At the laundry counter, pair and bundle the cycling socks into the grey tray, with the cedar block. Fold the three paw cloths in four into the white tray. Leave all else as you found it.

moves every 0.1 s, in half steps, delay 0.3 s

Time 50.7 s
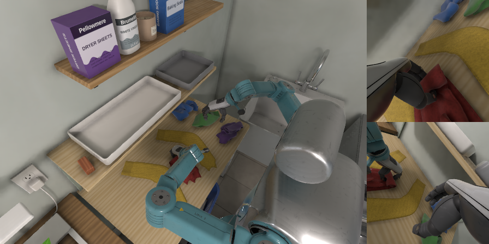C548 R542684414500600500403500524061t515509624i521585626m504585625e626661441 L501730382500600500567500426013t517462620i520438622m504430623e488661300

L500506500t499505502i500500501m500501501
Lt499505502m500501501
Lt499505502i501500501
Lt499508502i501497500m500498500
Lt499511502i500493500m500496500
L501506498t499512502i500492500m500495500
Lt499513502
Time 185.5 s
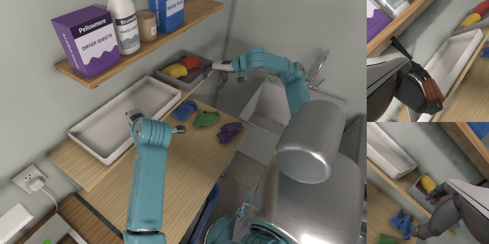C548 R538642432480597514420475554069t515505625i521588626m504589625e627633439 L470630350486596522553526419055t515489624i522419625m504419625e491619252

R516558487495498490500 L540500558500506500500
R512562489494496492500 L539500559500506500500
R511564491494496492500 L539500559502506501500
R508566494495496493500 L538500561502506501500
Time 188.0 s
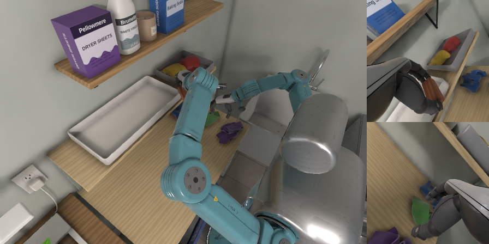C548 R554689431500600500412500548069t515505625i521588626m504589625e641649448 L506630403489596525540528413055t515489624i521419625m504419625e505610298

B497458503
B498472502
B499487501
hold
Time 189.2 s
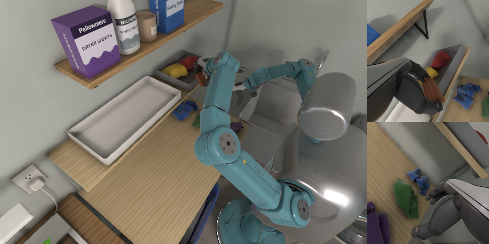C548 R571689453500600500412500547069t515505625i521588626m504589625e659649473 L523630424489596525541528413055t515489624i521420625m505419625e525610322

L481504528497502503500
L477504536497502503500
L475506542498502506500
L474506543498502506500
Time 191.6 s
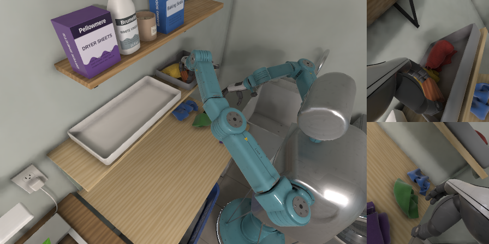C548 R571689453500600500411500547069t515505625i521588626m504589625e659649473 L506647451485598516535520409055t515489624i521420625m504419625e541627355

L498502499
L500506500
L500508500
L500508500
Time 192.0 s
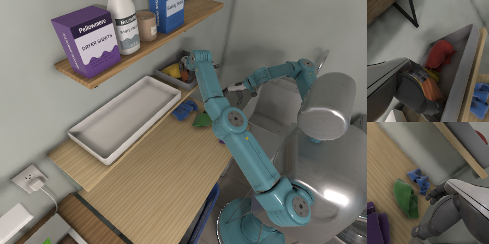C548 R571689453500600500411500547069t515505625i521588626m504589625e659649473 L506647451486598516535520409055t515489624i521419625m504419625e542627356

L500508500
L500508500
L500508500
L500508500
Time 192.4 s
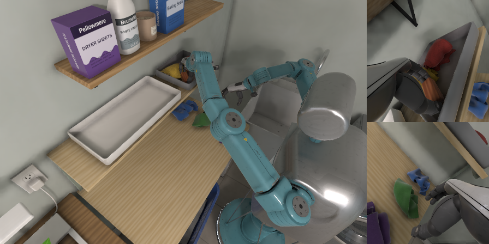C548 R571689453500600500411500547069t515505625i521588626m504589625e659649473 L506648451486598516535520409055t515489624i521419625m504419625e540628355

L500500500
hold
hold
hold
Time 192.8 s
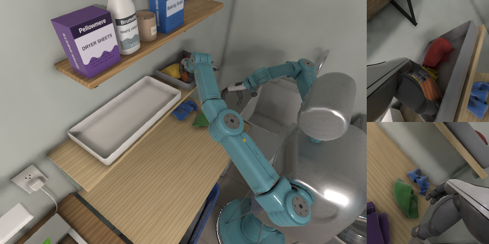C548 R571689453500600500411500547069t515505625i521588626m504589625e659649473 L506649451486598516535520409055t514489624i521419625m504419625e539628354

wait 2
Li500512499
Lt501485498i500510499m501505499
Lt501493500i500503500m500501500
Lt501501500i500497500m500496500
Lt501504500i500495500m500495500
Li500495500m500495500
Lt500503500m500498500
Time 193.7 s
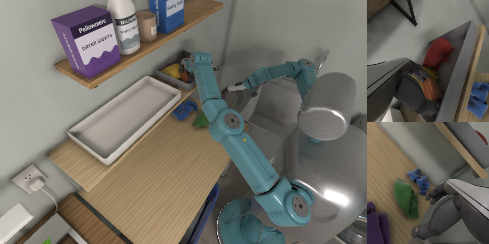C548 R571689453500600500411500547069t515505625i521588626m504589625e659649473 L506649451486598516535520409056t515489624i521419625m504418625e539628355

Lt500501500i500499500
hold
hold
L500496500
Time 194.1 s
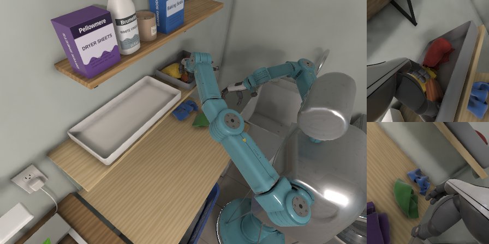C548 R571689453500600500411500547069t515505625i521588626m504589625e659649473 L506649451486598516535520409064t515493624i521413625m504413625e539628355

L500492500502500501500
L501486498
L500480497502500501500
L501474498503500503500
L503472497503500503500
L503472497503500503500
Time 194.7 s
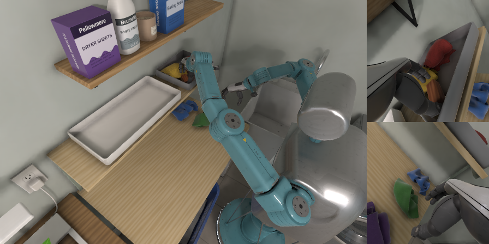C548 R571689453500600500411500547069t515505625i521588626m504589625e659649473 L506648451485598516535521409064t515493624i521413625m504413625e539627354

L501470496503500503500
L502472491503498503500
L504474485
L505476475502496501500
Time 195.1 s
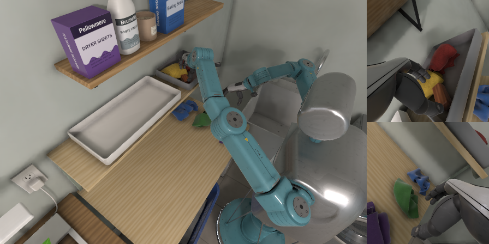C548 R571689453500600500411500547069t515505625i521588626m504589625e659649473 L506642450484597518535523409064t515493624i521413625m504413625e540625354

L507478467503494503500
L509482455503492503500
L512484449503492500500
L511486447501492498500e473472443
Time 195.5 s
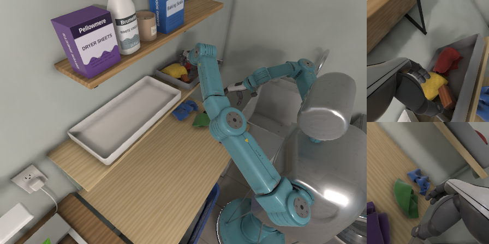C548 R571689453500600500411500547069t515505625i521588626m504589625e659649473 L507636447482596520536525410064t515493624i521413625m504413625e537622350

L513486448500492500500
L513486448502490501500
L512486449502490501500
L509486452500492500500
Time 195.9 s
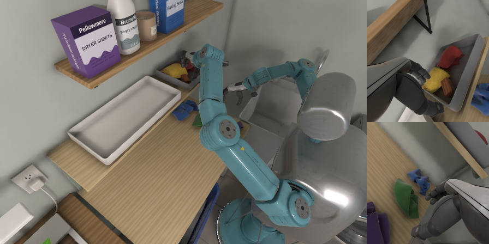C548 R571689453500600500411500547069t515505625i521588626m504589625e659649473 L509632437479596521541528413064t515493624i521413625m504413625e529616337

L510488461500494500500
L508492472500496500500
L504496483500498500500
L499498492
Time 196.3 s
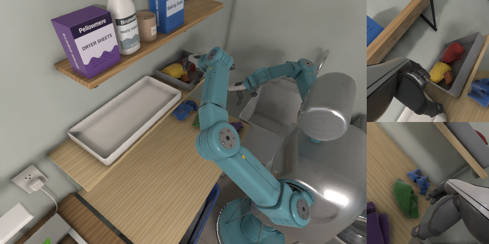C548 R571689453500600500411500547069t515505625i521588626m504589625e659649473 L512629426477595521547529417064t515493624i521413625m504413625e526612326

hold
hold
L502500501
hold
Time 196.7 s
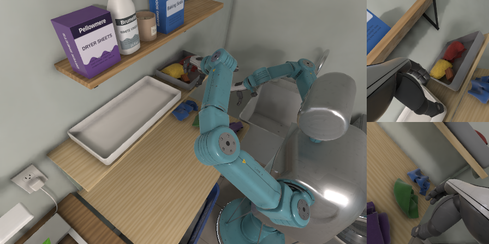C548 R571689453500600500412500547069t515505625i521588626m504589625e659649473 L512628422476595521548530418064t515493624i521413625m504413625e525611322

hold
R498502496t500505500i500497500m500494500 L500502494t500495500i500505500m500505500
R498506490500502500500t500511500i500491500m500489500 L499504489500502500500
R494512482500504500500t500511500i500490500m500488500 L498506477501504498500t500495500i500505500m500505500
R491516477500506500500t500504500i500491500m500495500 L497510469503506497500t500497500i500502500m500501500
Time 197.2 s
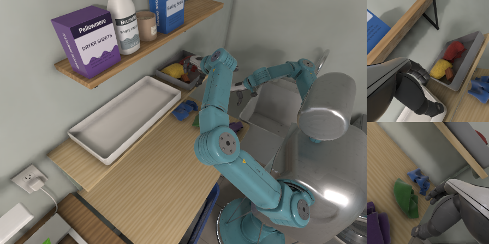C548 R571689453500600500412500547069t515505625i521588626m504588625e659649473 L513628422476595520548530418064t515493624i521414625m504414625e525611322

R490522468500508500500t500503500m500497500 L497514461503506497500t500489499i500507499m500503499e479510451
R488526458500508500500t500503500 L496516452503508497500t500499500i500502500m500501500e478512442
R485530453500510500500t500499500m500499500 L497518442503510497500t500492500i500506500m500504500e476518432
R483532449500512500500t500503499i500496499m500498499 L495520438503512497500t500504501i500498501m500500501e476524427
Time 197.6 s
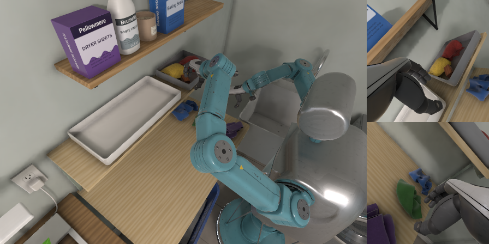C548 R569692449500600500413500550048t515514625i521577626m504577626e655649474 L512630416478595522546530417053t515487624i521419625m504419625e523612317

R484534447500512500500t500502500i500500499m501500500 L495520435504512495500
R484534447500512500500 L495522435504512495500t500505500m500499500
R485534450500512500500i500502500 L495524438503512497500
R483532452500510500500 L494522440503512497500
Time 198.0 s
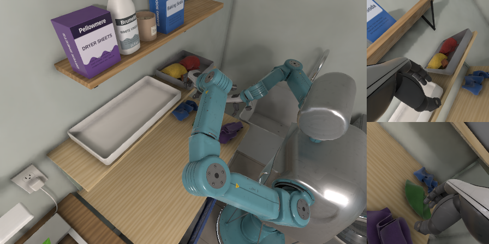C548 R566698439500600500417500556043t515517624i521574625m504575625e644650474 L511634404481595527540532414046t515483625i521423626m504421625e518616303

R488532456500510500500 L495526441503512497500
R490528463500508500500m499500500 L494532442503512497500
R492526469500506500500 L493536447503514497500
R494524476500506500500 L492540451503514497500
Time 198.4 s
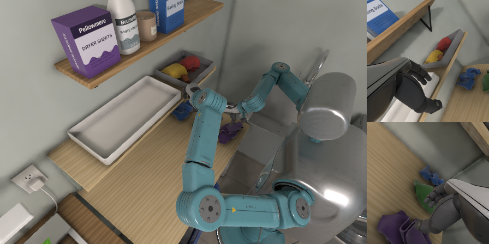C548 R563705428500600500422500563043t515518625i521576625m505576625e629654471 L511639391486594531533534412051t515486625i521421626m504420625e514623288

R494520482 L489546454503512500500
R496518489 L489548457503512500500e514534444
R499518492 L488550458503512500500
R499518492500502500500 L488552458503512500500
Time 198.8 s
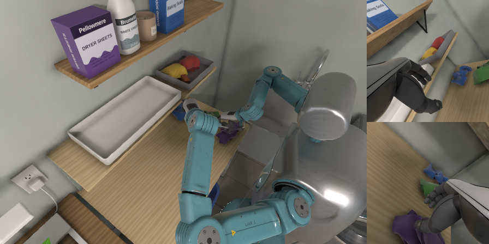C548 R561711422500600500426500567043t515518625i521576625m504576625e619657468 L509647379491593534525536410051t515486624i521421626m504420625e514633274

R498516493 L488554458501512498500
R498516493 L488552458501512498500
R499516492 L490552460502512501500
R499518492500502500500 L490552460502512501500
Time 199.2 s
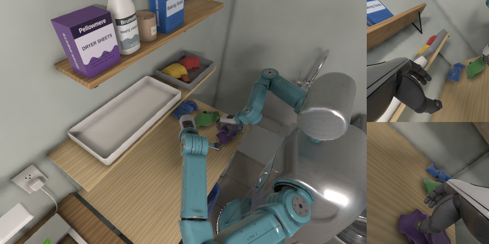C548 R561715420500600500426500568043t515518625i521576625m504576625e616660466 L507658370493592537516538409051t515486624i521421626m504420625e517641262

R498516493 L488552458503512500500
R498516493 L487550460503512500500
R500516494 L487548463503512500500
R500514494500502500500 L489542467503510500500
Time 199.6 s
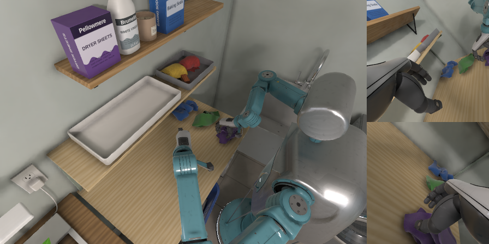C548 R560718418500600500427500568043t515518625i521576625m504576625e614662465 L505669361496592539508540408051t515486624i521421626m504420625e522648253

R500512494 L492536472502508501500
R500510494 L495528478500506500500
R500506497 L497520485500506500500
L498512490
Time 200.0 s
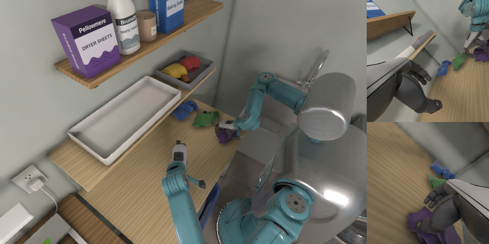C548 R560722417500600500428500569043t515518625i521576625m504576625e613665464 L502679354500591542501542409051t515486624i521421626m504420625e527653247

R500502500 L498506496
hold
hold
L500500500
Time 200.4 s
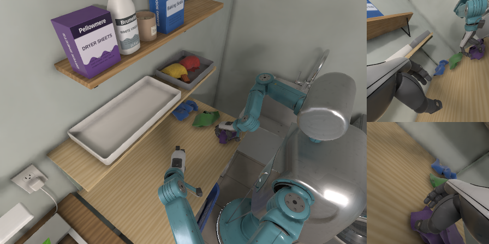C548 R560723416500600500428500569043t515518625i521576625m504576625e612666463 L502683351501591542497542409051t515486624i521421626m504420625e529654245

hold
R500504500
R498510499500498500500
R500516497498494499500
R500518497498492499500
R500520497500492500500
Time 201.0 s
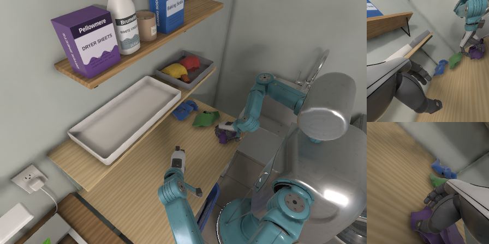C548 R560723416500600500428500569043t515518625i521576625m504576625e612666463 L502683351501591542497542409051t515486624i521421626m504420625e529654245

R500520497500492500500
R500518497500494500500
R500512500
R500506500500498500500
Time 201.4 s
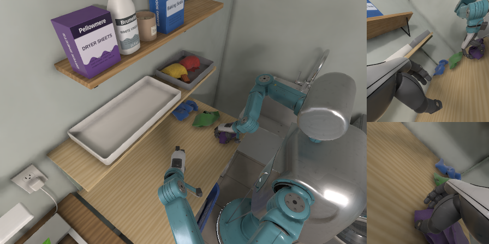C548 R560727416500600500424500565043t515518625i521576625m504576625e613667463 L502683351501591542498542409051t515486624i521421626m504420625e529654245

hold
hold
hold
Rt500501500m500499500
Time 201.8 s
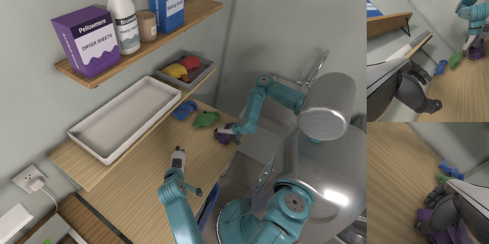C548 R560730415500600500422500563043t515518625i521576625m504576625e613669464 L502683351501591542498542409051t515486624i521421626m504420625e529654245

Rt501509499i500495500m500497500
Rt501516497i499491499m501495499
Rt501520495i499488498m501493498
Rt501516496i499489498m500492498
Rt500508498i500493499
Rt500506499i500494499m500495500
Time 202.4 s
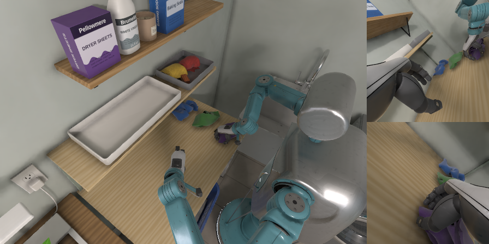C548 R560730415500600500422500563027t516529623i521569625m504572625e614669464 L502683351501591542498542409051t515486624i521421626m504420625e529654245

Rt500503500m500496500
Rt500505499i500496499m500496500
Rt500505499i500496499m500496499
Rt500506498i500494499m500496499
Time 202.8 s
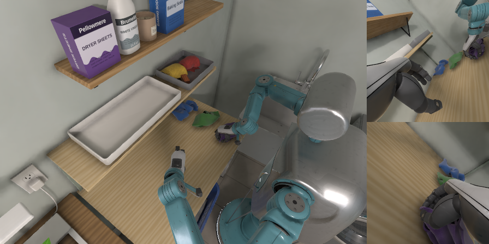C548 R560730415500600500422500563006t516541620i520560623m504564624e614669464 L502683351501591542498542409051t515486624i521421626m504420625e529654245

Rt500507498m500496500
Ri500493498m500497500
Rt501508498i500493498m500497500
Rt501509497i500492497m500497499
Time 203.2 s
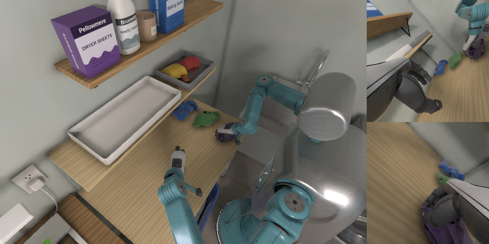C548 R560730415500600500422500563002t516542621i521559623m504560623e614669464 L502683351501591542498542409051t515486624i521421626m504420625e529654245

Rm500497499
Ri499491497m500497499
hold
Rm500497499
Rt501510496i500491497
Rm500497499
hold
Ri500490497
hold
Rm501496499
Rt500511496
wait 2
Rt500512495i499490496
hold
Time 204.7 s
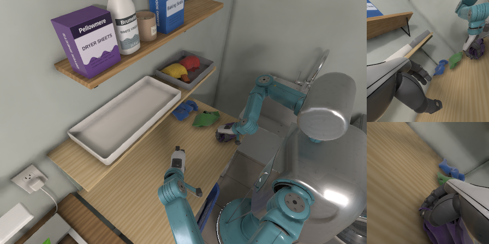C548 R560730415500600500422500563000t517543622i522557625m505556624e614669464 L502683351501591542498542409051t515486624i521421626m504420625e529654245

Rm500496498
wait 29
R498496499
R498492499499500502500
R500486497
R498480496496498502500
R497472495495498503500
R495466496495498503500
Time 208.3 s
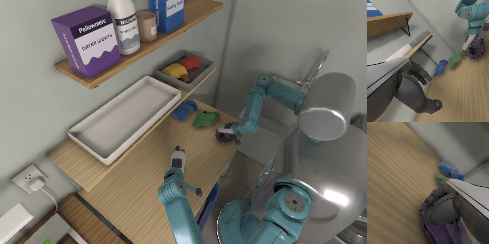C548 R560729415500600499422500563000t517543622i521557624m505556624e613668464 L501683351501591542498542409051t515486624i521421626m504420625e529654245

R495462496493498505500
R495458493493498505500
R494456492493498505500
R492454494493498505500
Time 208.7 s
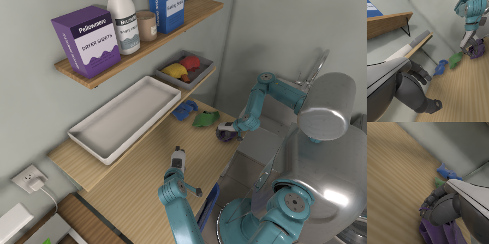C548 R559722414497600496421501562000t517543622i521558624m505556624e614665465 L502683351501591542498542409051t515486624i521421626m504420625e529654245

R492452494494498508500
R491450492494496508500
R489448491494496508500e505470504
R487446491494496508500e505468504
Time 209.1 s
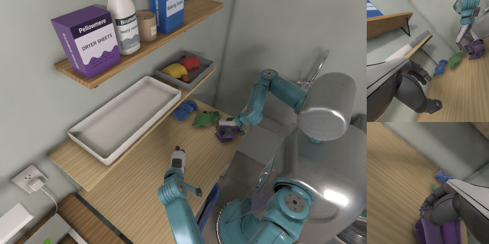C548 R557712412493599491420501560000t517543622i521558624m505556624e616661466 L501683351501591542498542409051t515486624i521421626m504420625e529654245

R487444491494496510500
R487442491494496510500
R485440490494494510500
R484440491494494510500
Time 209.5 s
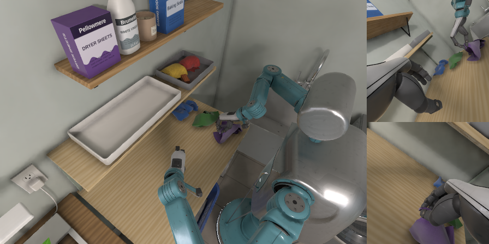C548 R555701410488598485419498558000t517543622i521558624m505556624e617655467 L502683351501591542498542409051t515486624i521421626m504420625e529654245

R484440491494494510500
R485442490494494510500
R485442490494496510500
R484442491495496512500
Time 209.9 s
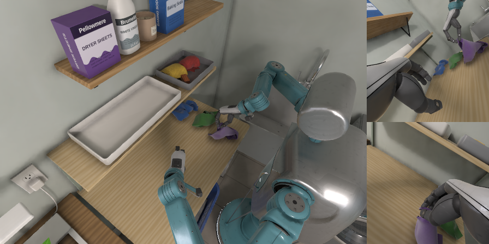C548 R551688408481596480417494555000t517543622i521558624m505556624e618650467 L502683351501591542498542409051t515486624i521421626m504420625e529654245

R482440493495496512500
R482440493495496512500
R481442492497498510500
R480444493498498512500
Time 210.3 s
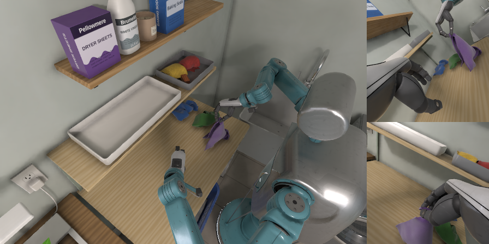C548 R547675406474593476415489552000t517543622i521558624m505556624e619645467 L502683351501591542498542409051t515486624i521421626m504420625e529654245

R477442493498498512500
R477442493498498512500
R478442495499498510500
R480444493499498510500
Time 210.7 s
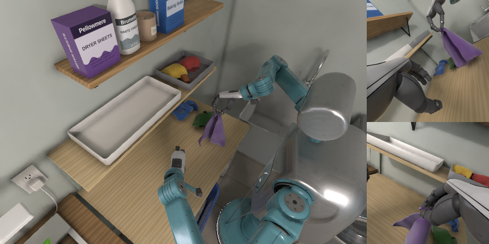C548 R543662404467590473415484551000t517543622i521558624m505556624e618641466 L501683351501591542498542409051t515486624i521421626m504420625e529654245

R480448493498500512500e498474490
R481454494498500509500e493478489
R485460496499498507500e494486492
R488468498499498507500
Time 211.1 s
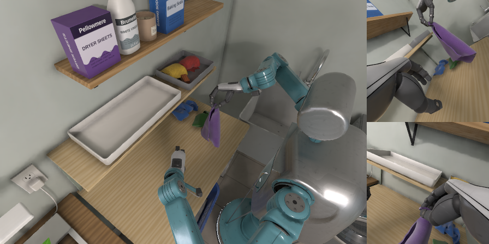C548 R538650403460587472416478550000t517543622i521558625m505556624e616636464 L502683351501591542498542409051t515486624i521421626m504420625e529654245

R491478498
R496488499500500503500
R497494500
hold
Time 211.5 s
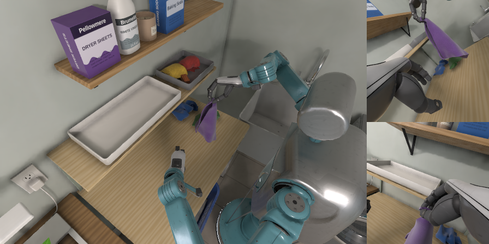C548 R535642402456585471417474550000t517543622i521558625m505556624e615632462 L502683351501591542498542409051t515486624i521421626m504420625e529654245

hold
hold
hold
hold
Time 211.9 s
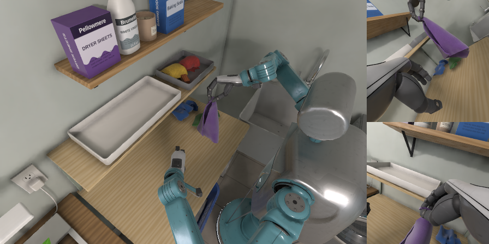C548 R534640402455585471417473549000t517543622i521558624m505556624e614632462 L502683351501591542498542409051t515486624i521421626m504420625e529654245

R500500500
hold
hold
hold
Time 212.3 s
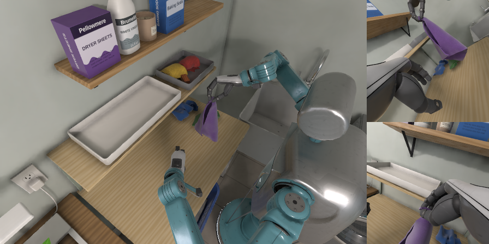C548 R534640402455585471417473549000t517543622i521558624m505556624e614632462 L502683351501591542498542409051t515486624i521421626m504420625e529654245

hold
hold
hold
hold
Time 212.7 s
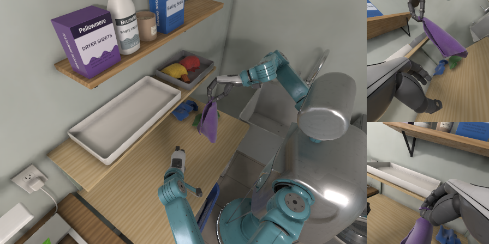C548 R534640402455585471417473550000t517543622i521558624m505556624e614632462 L502683351501591542498542409051t515486624i521421626m504420625e529654245

hold
hold
hold
hold
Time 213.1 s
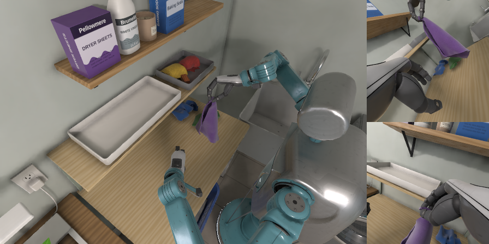C548 R534640402455585471417473550000t517543622i521557624m505556624e614632462 L502683351501591542498542409051t515486624i521421626m504420625e529654245

hold
hold
hold
hold
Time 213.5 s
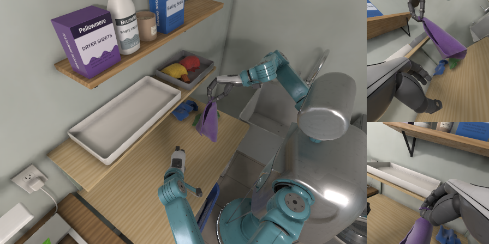C548 R534640402455585471417473549000t517543622i521557624m505556624e614632462 L502683351501591542498542409051t515486624i521421626m504420625e529654245

hold
hold
hold
hold
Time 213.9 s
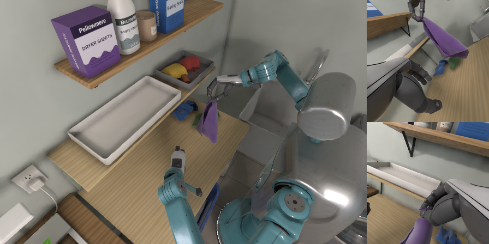C548 R534640402455585471417473550000t517543622i521557624m505556624e614632462 L502683351501591542498542409051t515486624i521421626m504420625e529654245

hold
hold
hold
hold
